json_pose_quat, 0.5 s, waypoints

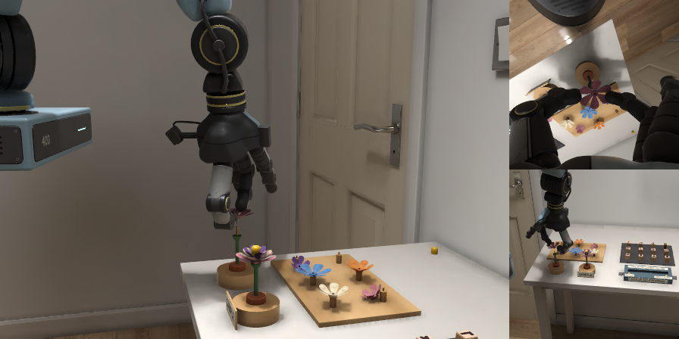R 482 -84 115, 8 17 -98, 33 93 19, 37, tips 0 -33 158, 30 115 164, 0 28 160, -30 116 164. Camera 468 -882 329, 5 98 -17, 100 -6 0
{"arm": {"position": [0.482, -0.084, 0.115], "rotation": [0.024, 0.169, 0.981, 0.091], "gripper": 0.037, "thumb": [0.000, -0.033, 0.158], "index": [0.030, 0.115, 0.164], "middle": [0.000, 0.028, 0.160], "ring": [-0.030, 0.116, 0.164]}}

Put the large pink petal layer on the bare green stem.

{"arm": {"position": [0.481, -0.085, 0.094], "rotation": [0.025, 0.172, 0.980, 0.100], "gripper": 0.034, "thumb": [0.000, -0.031, 0.157], "middle": [0.000, 0.026, 0.159]}}
